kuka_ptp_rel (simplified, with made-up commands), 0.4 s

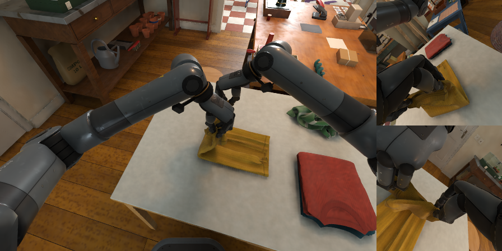R joints 43 54 -36 104 86 -71 -26, 577 -131 904, -2 -1 -100, 31 95 -1, 1, tips 16 32 124, 24 49 124, 6 50 125, -13 48 121. L joints 52 28 -48 108 80 -79 -29, 452 -90 904, -1 1 -100, 25 97 1, 0, tips 15 -39 125, 24 -54 126, 6 -55 125, -13 -48 121. Torso joints 606. Base. Head 0 52. Camera 125 0 1354, 62 0 -79, 0 -100 0

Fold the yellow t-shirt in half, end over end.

R: PTP_REL {A1 -6.54, A2 3.91, A3 2.15, A4 1.30, A5 1.62, A6 2.21, A7 -5.35}
R: GRIP(0.0)
L: PTP_REL {A1 -0.01, A2 -5.41, A3 -5.27, A4 -3.68, A5 -5.09, A6 3.88, A7 1.45}
